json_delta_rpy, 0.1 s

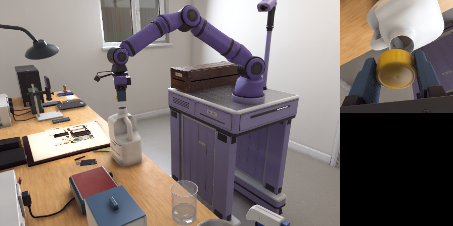R 136 -828 323, 0 0 -100, -95 33 0, 46. Camera 1231 -1251 634, -80 50 -32, 54 84 -2

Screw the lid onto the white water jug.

{"arm": {"position": {"x": -0.3, "y": -0.2, "z": -0.3}, "rotation": {"roll": 0.0, "pitch": 0.0, "yaw": 0.3}, "grip": 0.39}}
